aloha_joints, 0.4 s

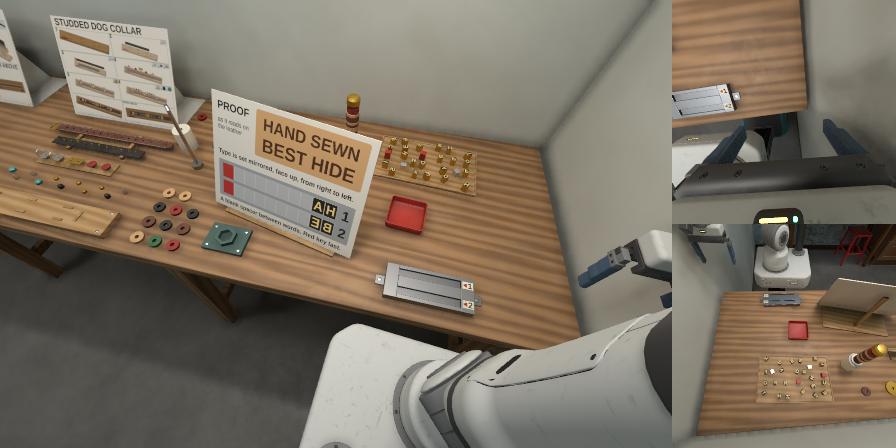R joints 44 -7 130 0 57 -44, 292 -224 222, 0 0 -100, 0 -100 0, 110. Torso joints 484. Base. Camera -8 170 664, 54 16 -83, 29 -96 0
[0.769, -0.115, 2.264, 0.000, 0.992, -0.769, 1.00, 0.484, 0.000, 0.000, 0.000]

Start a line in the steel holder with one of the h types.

[0.768, -0.114, 2.266, 0.000, 0.990, -0.768, 1.00, 0.440, 0.000, 0.000, 0.000]
